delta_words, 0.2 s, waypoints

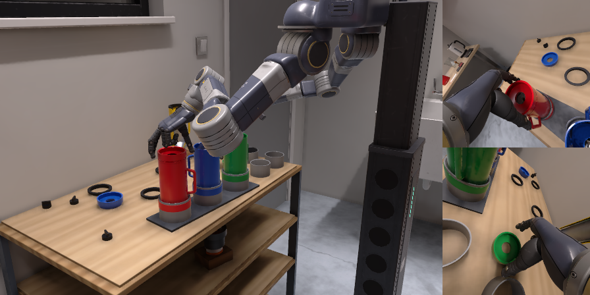R 41 546 1581, 0 100 0, -88 0 -48, 96, tips 15 -12 123, 23 104 125, 6 106 125, -10 40 66, -21 40 60. L -152 382 1134, -1 100 1, 96 1 29, 96, tips 16 13 123, 24 -105 124, 6 -106 125, -10 -40 66, -21 -39 59. Base. Camera 615, 0 31 95, 100 1 0

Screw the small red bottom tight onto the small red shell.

R right 0t500500500i500502500m500500500r500500500l501500500 L down 1 tipaway 0t500500500m500500500r500500500l500500499 B500500500
